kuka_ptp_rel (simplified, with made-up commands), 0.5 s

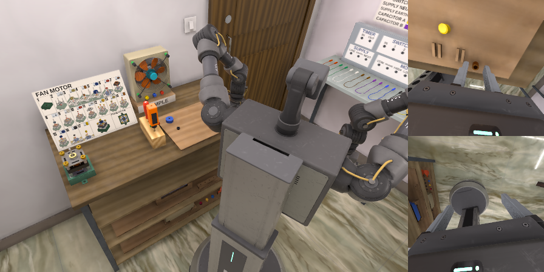R joints 127 15 -134 144 -43 -1 -156, 342 -180 914, 0 0 -100, 0 -100 0, 110. L joints -54 140 24 120 -42 5 46, 443 374 861, 0 0 -100, 94 -34 0, 34. Torso joints 679. Base. Camera -587 -133 1762, 61 42 -67, 58 -81 2

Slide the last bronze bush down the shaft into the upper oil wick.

R: PTP_REL {A1 -0.01, A2 0.00, A3 0.00, A4 -0.05, A5 0.00, A6 0.04, A7 -0.03}
L: PTP_REL {A1 -0.71, A2 0.03, A3 -0.03, A4 -0.23, A5 0.32, A6 -0.46, A7 -0.11}
L: GRIP(7.0)
